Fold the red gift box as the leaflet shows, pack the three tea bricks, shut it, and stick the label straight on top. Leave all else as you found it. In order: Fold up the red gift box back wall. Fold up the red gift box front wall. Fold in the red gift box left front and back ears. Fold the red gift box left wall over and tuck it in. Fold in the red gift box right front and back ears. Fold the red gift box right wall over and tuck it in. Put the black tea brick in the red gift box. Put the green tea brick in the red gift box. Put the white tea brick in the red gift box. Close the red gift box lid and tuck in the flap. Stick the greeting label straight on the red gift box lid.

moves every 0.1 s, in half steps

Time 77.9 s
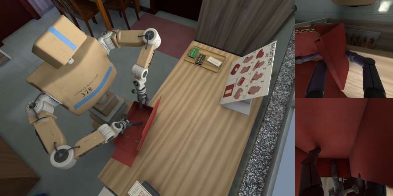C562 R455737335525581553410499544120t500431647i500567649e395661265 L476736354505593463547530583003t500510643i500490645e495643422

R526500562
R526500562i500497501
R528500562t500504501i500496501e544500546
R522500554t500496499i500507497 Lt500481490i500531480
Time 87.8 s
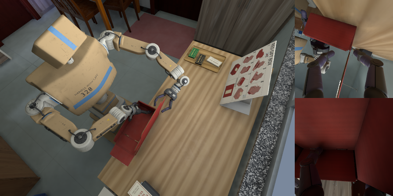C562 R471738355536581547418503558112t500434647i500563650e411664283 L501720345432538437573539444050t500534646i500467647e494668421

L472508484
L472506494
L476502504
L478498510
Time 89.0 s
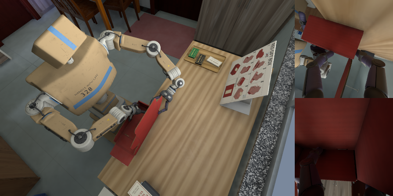C562 R472738355536581547418503558112t500434647i500562650e411664283 L495724345432538437574538444055t500537646i500465646e495668426

L490522500t500481496i500531492
Rt500504501i500498500 L490526500t500480495i500533490
Rt500505501i500498500 L488528498t500481496i500532491
Rt500505500i500498499 L488530498t500483497i500530492
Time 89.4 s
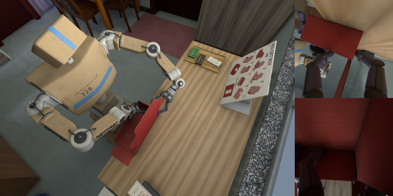C562 R472738355536581547419503558108t500435647i500560650e411664283 L495724344432537436573539444053t500534645i500465646e495669425

L488530500t500485497i500529493
Rt500507501i500498500 Lt500486497i500529493
Rt500508501i500497500 Lt500487498i500528494
hold
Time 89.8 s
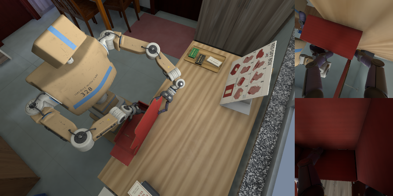C562 R472738355536581547418502558105t500436646i500557649e411664284 L495724344432536437573539444053t500533645i500464646e494670424

R494512498
R488504496504494508500t500503502i500503500
R482496492504488508500t500503500i500508497
R480488486502486506500t500507501i500500499
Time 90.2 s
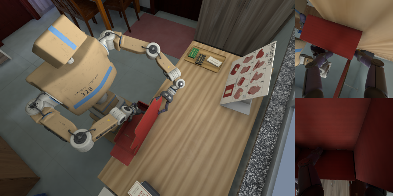C562 R470737354532581549416501554107t500436646i500560648e410664283 L496724344432536437573539444053t500532645i500463646e494670424

R476484480500488504500t500510501i500494500
R472486462498494504500t500507501 Lt500487497i500530493
R466492446496498506500t500497499i500503499
R470494448
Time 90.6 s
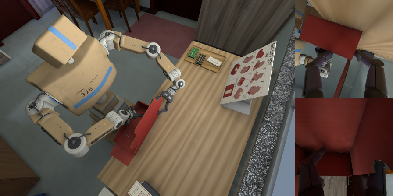C562 R464735346528583549414499551098t500442647i500557648e407661277 L496724344432536437573539444053t500532645i500463646e494670424

R482496470498498502500
R494498490
hold
R498498500 L498498500500500500500
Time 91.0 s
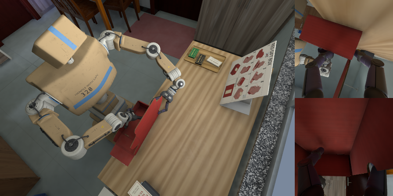C562 R463735343527583548413499550106t500439646i500560647e405660275 L496724344432536437573539444053t500532645i500463646e494670424

hold
L496500500t500486497i500529493
Lt500486497i500526493
Li500526493
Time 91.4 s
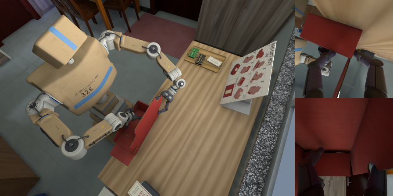C562 R463735343527583548413499550106t500438646i500560647e405660275 L496723344431536437572540444044t500531645i500471645e495669424

Lt500487497i500524494
R490498484498500500500 L490518500502500496500t500492499i500516497
R478496462496500500500 L484534498502500492500t500495499i500511498
R466496440494500502500 L482540498504500492500t500498500i500508499
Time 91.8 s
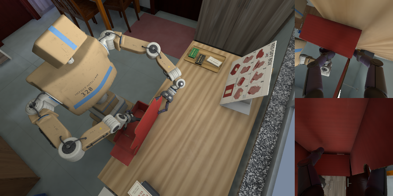C562 R461735338527584547413500550106t500438646i500560647e403659272 L496724344432537436573539444046t500531645i500469645e495669424

R460496430494500504500 Lt500499500i500508500
R461498426492500504500 L482538502t500501501i500507502
R510498520502500498500 L498498500500500500500i500507502
hold
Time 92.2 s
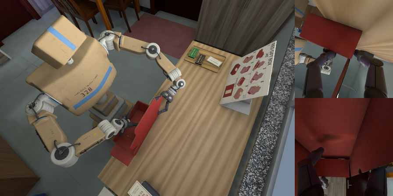C562 R459735334527585546413500549106t500438646i500561647e398658267 L496723344431536437572542445048t500533646i500469646e494669423

hold
hold
hold
R508486504498500502500t500501500i500499500 L494508500i500506500
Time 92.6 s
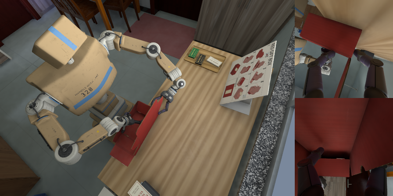C562 R459735335527585546413500550106t500438646i500561647e400659269 L496723344431536437573540444049t500534646i500469646e494669424

R518474508 L494510500t500499500i500505500
R526464514496502502500 Li500504500
R530464518496502502500
R530476526
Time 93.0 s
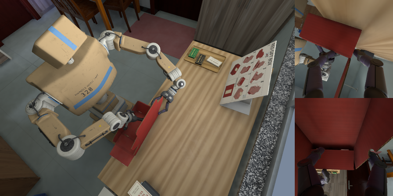C562 R465728338526586544414500550104t500439646i500560647e404654274 L496723344431536437573540444049t500533646i500468646e494669423

R528492532 Lt500500499i500504500
R520506530
R512512524
R506514520
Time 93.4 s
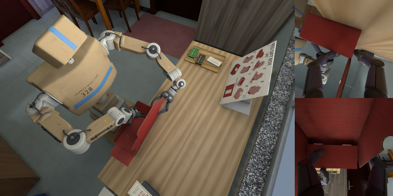C562 R469730344525586543414500550104t500439646i500560647e409654280 L496723344431536437573540444050t500534645i500468646e494669423

R504516518
R504516518
R506514520 Li500505500
R506512522
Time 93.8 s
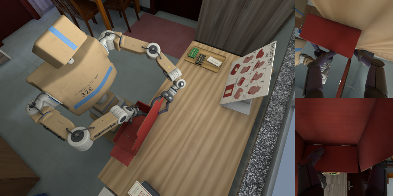C562 R471733348525586543414500550105t500439646i500560647e411657284 L496724344431536437573540444050t500534645i500468646e494669423

R506510522 Lt500498501i500506500
R506510522i500499500
R508508522t500501501 Lt500498500
R506508520 Li500505500
